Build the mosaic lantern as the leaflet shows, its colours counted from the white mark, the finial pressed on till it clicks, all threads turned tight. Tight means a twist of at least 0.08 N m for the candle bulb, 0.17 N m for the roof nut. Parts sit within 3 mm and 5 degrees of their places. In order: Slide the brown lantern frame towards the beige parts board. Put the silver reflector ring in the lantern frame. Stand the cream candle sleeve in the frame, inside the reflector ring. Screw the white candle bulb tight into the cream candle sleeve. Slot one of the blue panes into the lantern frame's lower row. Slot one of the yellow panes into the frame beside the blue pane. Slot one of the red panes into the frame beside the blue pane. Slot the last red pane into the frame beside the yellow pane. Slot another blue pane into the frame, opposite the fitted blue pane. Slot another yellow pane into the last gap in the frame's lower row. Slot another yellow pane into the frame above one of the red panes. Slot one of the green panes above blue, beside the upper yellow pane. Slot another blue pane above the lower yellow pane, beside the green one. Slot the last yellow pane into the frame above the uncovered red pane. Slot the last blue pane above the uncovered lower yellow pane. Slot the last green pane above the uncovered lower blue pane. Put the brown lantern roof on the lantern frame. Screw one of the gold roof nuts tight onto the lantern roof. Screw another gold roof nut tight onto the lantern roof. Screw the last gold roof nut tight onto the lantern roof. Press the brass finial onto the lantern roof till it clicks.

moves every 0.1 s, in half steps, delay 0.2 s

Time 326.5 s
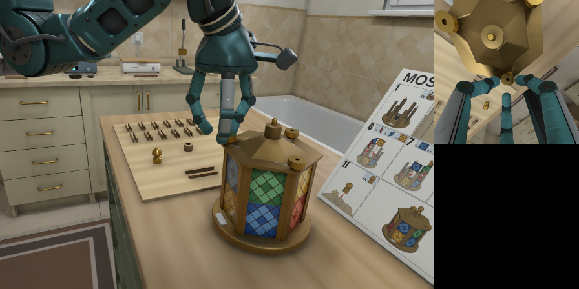C522 R503535364501600500419501442031t500476653i521512653m480511653e433509370

R536506468
R528504499t500505498
R521502530
R522502549
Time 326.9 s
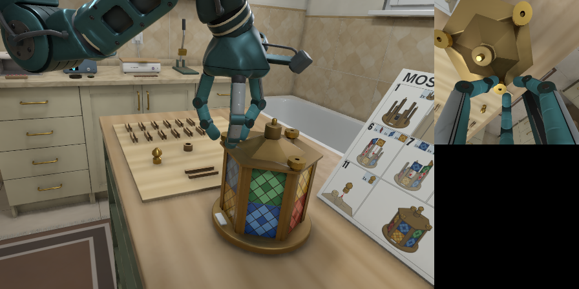C522 R509535359500600500419500442030t500478652i520511652m478513653e438506368

R510502546t500498501m505497498
R486504525m506496498
R460504501m502499500
R445504492
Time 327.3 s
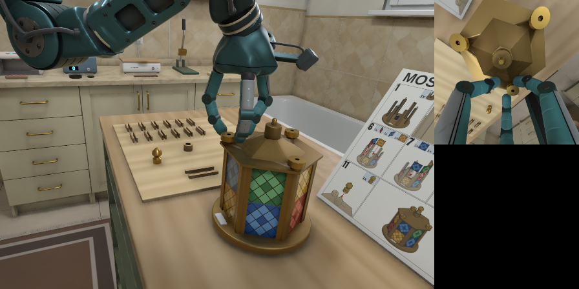C522 R511535367500600499419500442031t500477652i521512652m479512652e438507371

R453506487
R486504476i494497499
R519502466i498499500
R536504457
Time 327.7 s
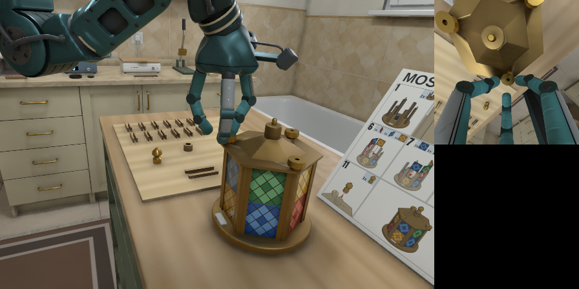C522 R503535364501600500419500442031t500476652i521512653m480512653e433509370

R538506467
R529504497t500505499
R520502528
R517502547t500498501
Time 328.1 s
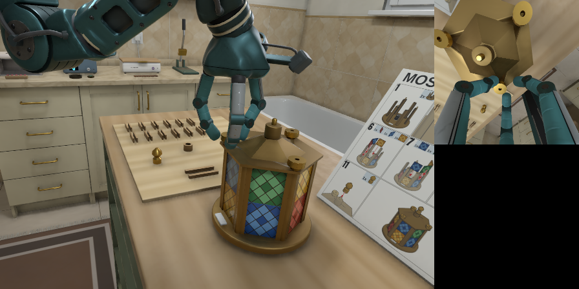C522 R509535359500600500419500442030t500478652i520511653m478513653e438506368

R507504544t500497501m505497498
R486504525m506497497
R465504504t500499500m502499499
R452504494m499500500
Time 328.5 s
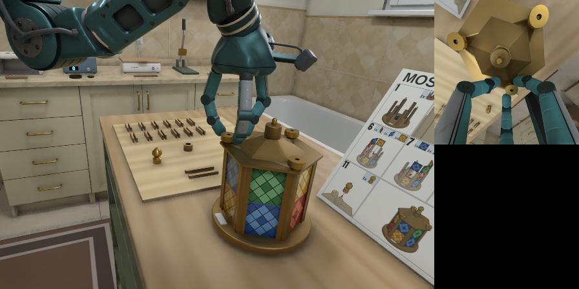C522 R511535366500600499419500442031t500477652i521512653m479512653e437507371

R462502486i495497498
R488500477i494497497
R516502470i498499499
R532504461
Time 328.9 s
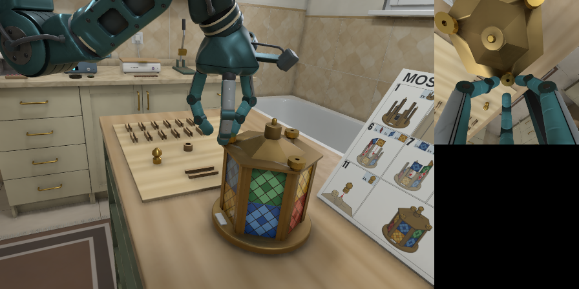C522 R503535364501600500419500442031t500475653i521512653m480512652e433509370

R534504471t500505499i501500501
R527502498
R520502527t500501500
R518504544m503498499
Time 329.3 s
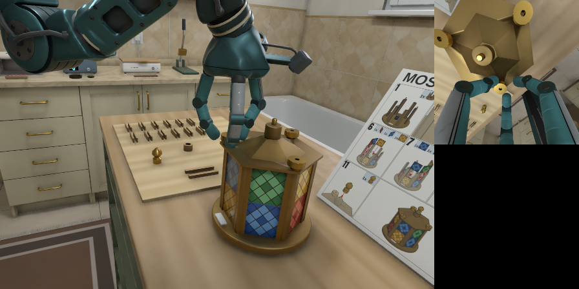C522 R509535359500600500419500442030t500478652i520512652m478513653e438506368

R509504542t500498501m505497499
R486504523m506497499
R465504504m502499500
R452504494t500499500
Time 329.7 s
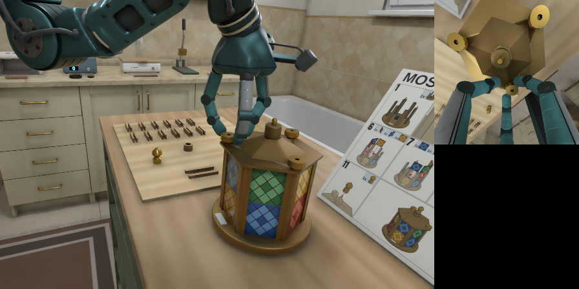C522 R511535366500600499419500442030t500478652i521512653m479512653e437507371

R462502486i495497498m499501500
R488502477i494496498
R516502470i498499499
R532504461t500503499
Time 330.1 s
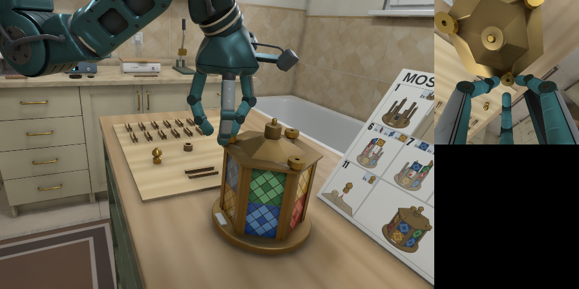C522 R503535364501600500419500442031t500475653i521512653m480511653e433509370

R534502471t500505498
R528502499t500506498
R520502527
R518502544t500499501i501500500
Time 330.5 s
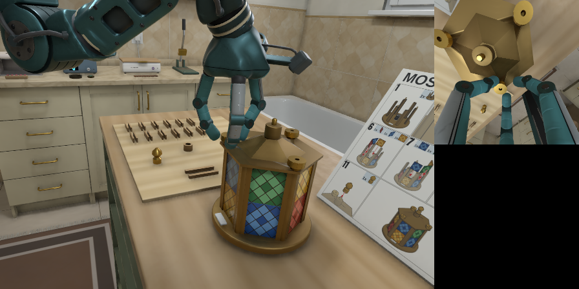C522 R509535359500600500419500442030t500478652i520511652m478513653e438506368

R509504542t500498501m505497498
R486504523t500498501m506497498
R465504504m502499499
R452504494
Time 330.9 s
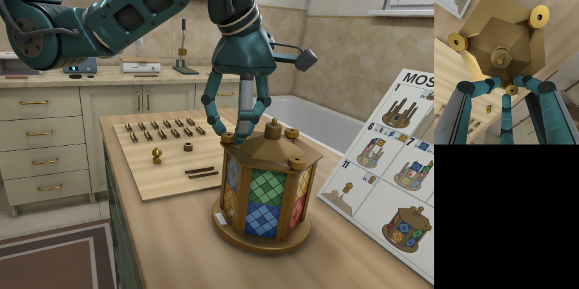C522 R511535366500600499419500442030t500478652i521512652m479512652e437507371

R468502490t500499500i495497499m499501501
R504502488i494496499
R528502489i498499500
R522504491
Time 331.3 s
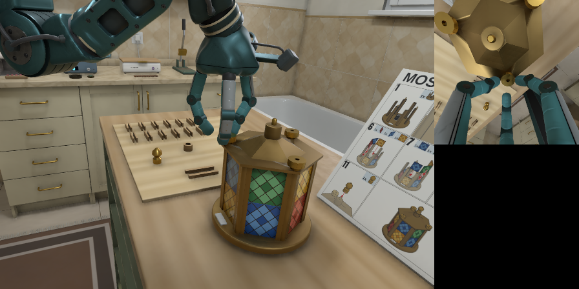C522 R504535364501600500419500442031t500477653i521512653m480512652e434508370

hold
hold
hold
hold
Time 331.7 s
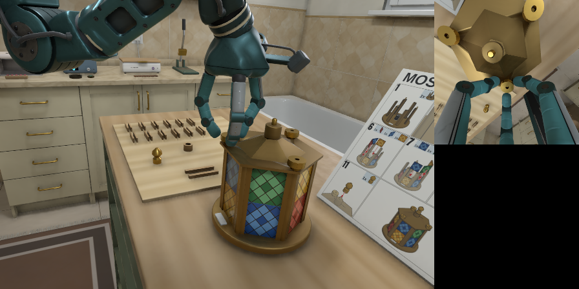C522 R508536363500600500419500442030t500476653i520511653m479512653e436508370

hold
R502504504
hold
R500502500
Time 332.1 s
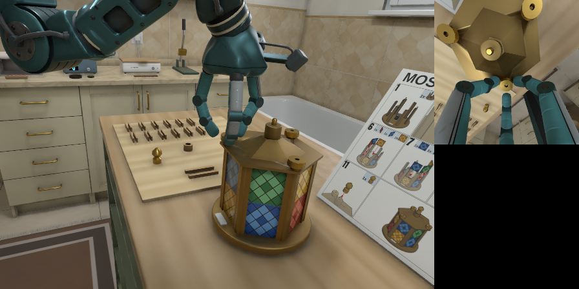C522 R507535363500600500419500442030t500476653i520511653m479512653e436508370

hold
hold
R482502509
R469502513
